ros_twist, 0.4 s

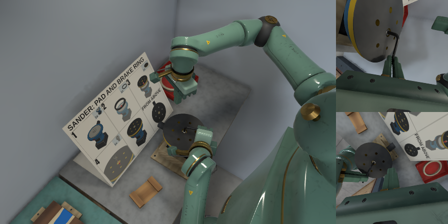R 435 -194 1135, 0 0 -100, 90 -43 0, 0. L 315 -170 1074, 27 -83 -49, 16 -46 87, 5. Base. Camera 209 309 1810, 27 -53 -81, -85 -52 6

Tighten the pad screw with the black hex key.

right_twist: {linear: {x: 0.000, y: 0.000, z: 0.000}, angular: {x: 0.00, y: 0.00, z: 0.00}}
right_gripper: {position: 0.000}
left_twist: {linear: {x: -0.005, y: 0.044, z: -0.001}, angular: {x: 0.01, y: -0.01, z: -0.76}}
left_gripper: {position: 0.000}
cmd_vel: {linear: {x: 0.000, y: 0.000}, angular: {z: 0.000}}
